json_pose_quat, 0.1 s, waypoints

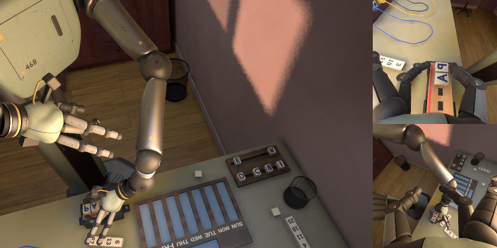R 393 -124 512, 18 73 -66, 97 -24 0, 36, tips 0 -38 145, 23 103 128, 0 16 147, -23 103 128. L 339 -238 111, -60 -60 -53, -71 70 2, 39, tips 0 40 145, 23 -103 128, 0 -17 146, -23 -103 128. Base. Camera 761 -340 974, -29 53 -80, 88 48 0
{"right": {"position": [0.393, -0.124, 0.512], "rotation": [0.255, -0.718, -0.561, -0.324], "gripper": 0.036, "thumb": [0.000, -0.038, 0.145], "index": [0.023, 0.103, 0.128], "middle": [0.000, 0.016, 0.147], "ring": [-0.023, 0.103, 0.128]}, "left": {"position": [0.339, -0.238, 0.111], "rotation": [0.451, 0.341, -0.805, 0.180], "gripper": 0.039, "thumb": [0.000, 0.040, 0.145], "index": [0.023, -0.103, 0.128], "middle": [0.000, -0.017, 0.146], "ring": [-0.023, -0.103, 0.128]}, "base": [0.000, 0.000, 0.000]}

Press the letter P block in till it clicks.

{"right": {"rotation": [0.254, -0.718, -0.561, -0.324], "thumb": [0.000, -0.038, 0.146], "middle": [0.000, 0.017, 0.148]}, "left": {"position": [0.343, -0.245, 0.117], "middle": [0.000, -0.017, 0.145]}}
